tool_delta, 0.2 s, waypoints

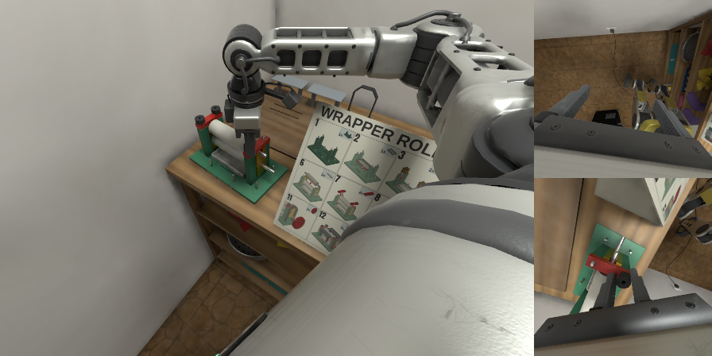R -37 372 396, 0 100 1, 2 1 -100, 26. L -379 193 -103, 0 100 0, 77 0 64, 110. Base. Head -40 51. Camera 1341, 0 78 63, 100 0 0

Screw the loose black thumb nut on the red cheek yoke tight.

R505497500499501500499 L499500500500500500500 B500500500
